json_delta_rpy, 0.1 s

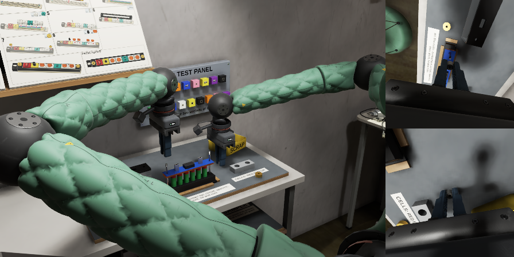R 791 -199 29, 0 1 -100, 98 -18 0, 12. L 760 54 165, 0 0 -100, 98 -18 0, 12. Camera -70 626 656, 72 -58 -39, -64 -77 -3

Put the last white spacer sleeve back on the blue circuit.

{"right": {"position": {"x": -0.1, "y": -0.2, "z": 2.3}, "grip": 0.09}, "left": {"position": {"x": 0.0, "y": 0.1, "z": 0.0}, "grip": 0.09}}
